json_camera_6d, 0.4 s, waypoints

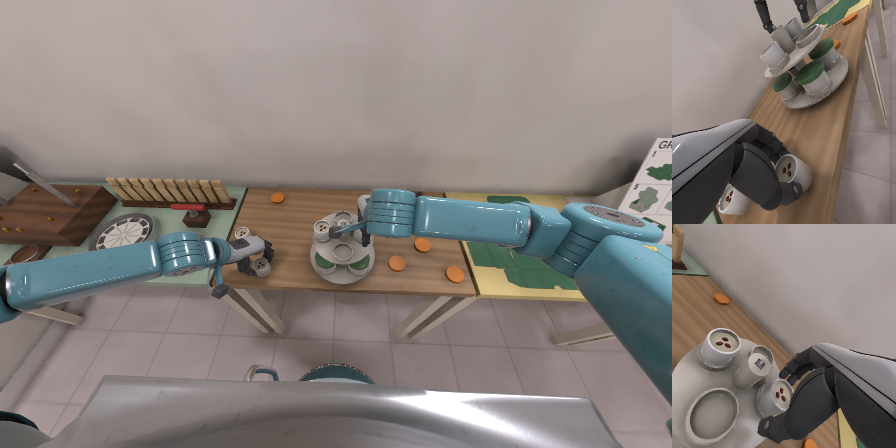R 70 13 557, 0 58 81, 2 -81 58, 60, tips 15 9 125, 22 85 126, 4 84 125. L -208 112 612, 0 60 80, -60 64 -48, 33, tips 14 -24 124, 21 -73 125, 4 -72 124. Base. Head 2 53. Camera 1372, 0 -60 -80
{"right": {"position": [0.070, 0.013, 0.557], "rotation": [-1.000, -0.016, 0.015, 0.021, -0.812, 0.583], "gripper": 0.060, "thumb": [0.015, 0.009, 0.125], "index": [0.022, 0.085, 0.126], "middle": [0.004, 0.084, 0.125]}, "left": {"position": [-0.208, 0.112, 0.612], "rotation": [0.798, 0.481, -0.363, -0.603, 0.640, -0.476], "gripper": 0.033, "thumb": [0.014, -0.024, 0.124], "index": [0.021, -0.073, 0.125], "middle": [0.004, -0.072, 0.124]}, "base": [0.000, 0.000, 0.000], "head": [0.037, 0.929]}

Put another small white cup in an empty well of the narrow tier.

{"right": {"position": [0.070, 0.007, 0.549], "rotation": [-1.000, -0.016, 0.015, 0.022, -0.812, 0.583], "gripper": 0.062, "thumb": [0.015, 0.008, 0.125], "index": [0.022, 0.085, 0.126], "middle": [0.004, 0.085, 0.125]}, "left": {"position": [-0.207, 0.106, 0.604], "rotation": [0.795, 0.484, -0.366, -0.606, 0.638, -0.475], "gripper": 0.019, "thumb": [0.017, -0.042, 0.120], "index": [0.021, -0.058, 0.122], "middle": [0.005, -0.066, 0.123]}, "base": [0.000, 0.000, 0.000], "head": [0.037, 0.929]}
